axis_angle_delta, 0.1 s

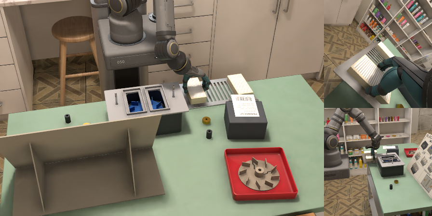R 382 193 817, 0 0 -100, 0 100 0, 51, tips 13 8 105, 20 72 106, 6 72 105. Base. Camera 1562 -182 1748, -75 16 -64, 21 98 0

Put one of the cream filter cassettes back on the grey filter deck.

position: 0.3 -0.9 6.2; gripper: 3.7; thumb: 0.1 1.3 -0.1; index: -0.1 -0.5 0.0; middle: 0.0 -0.8 -0.1
base: 0.0 0.0 0.0
